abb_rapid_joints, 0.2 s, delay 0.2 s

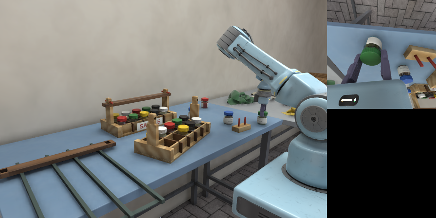R joints 11 61 -64 100 -97 -73 86, 409 -396 61, 1 1 -100, -30 95 0, 44. Torso joints 517. Base. Camera -93 696 383, 72 -64 -26, -67 -75 0
MoveAbsJ [10.6,61.1,-63.5,100.5,-96.6,-73.3,85.7], vmax, fine, tool0;
g_MoveTo 43.9;
Set_torso [517.4];
Set_base [0.0,0.0,0.0];

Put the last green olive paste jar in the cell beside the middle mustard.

MoveAbsJ [6.9,55.5,-66.7,101.2,-101.2,-76.6,86.3], vmax, fine, tool0;
g_MoveTo 34.2;
